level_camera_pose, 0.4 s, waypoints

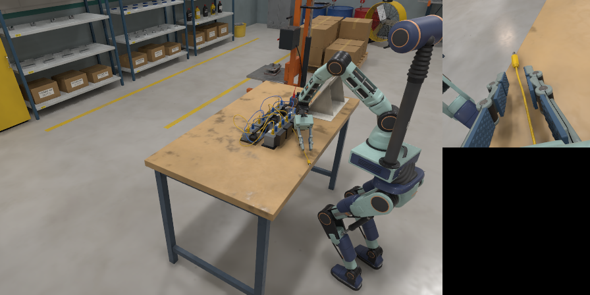R 430 893 1421, -3 50 -86, -100 1 4, 29. Base. Camera 944, -1 53 85, 100 2 0
R608723605497550414400501504029 B500500500

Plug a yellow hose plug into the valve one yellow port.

R607727591495551414400500506022
